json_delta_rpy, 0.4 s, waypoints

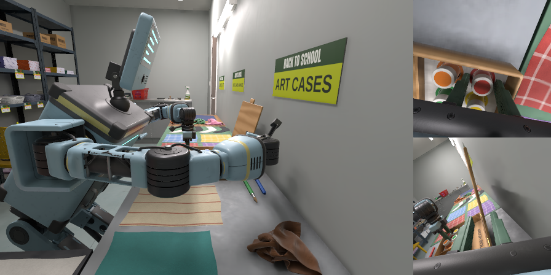R 668 32 205, 3 100 -4, 96 -4 -27, 30. L 363 341 43, 0 0 -100, -10 100 0, 45. Base. Camera 502 -790 398, -3 97 -23, 100 3 2

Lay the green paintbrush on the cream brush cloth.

{"right": {"position": {"x": 0.2, "y": 0.2, "z": -0.3}, "rotation": {"roll": 0.0, "pitch": -0.4, "yaw": 0.2}}, "left": {"position": {"x": 0.0, "y": 0.0, "z": 20.0}, "rotation": {"roll": 0.0, "pitch": -0.1, "yaw": 0.0}}, "base": {"forward": -0.1, "left": 0.2, "turn_left": 0.0}}
